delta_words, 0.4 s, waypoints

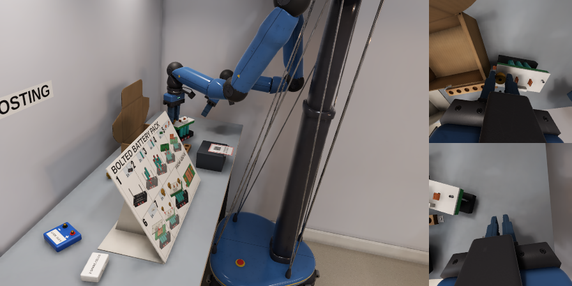R 5 559 1494, -42 91 6, 14 0 99, 13. L -139 536 1323, 0 100 0, 56 0 83, 24. Base. Camera 652, 4 44 90, 100 -10 0

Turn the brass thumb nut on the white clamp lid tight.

R away 1 L right 0 cw 52 close 4 B500500500
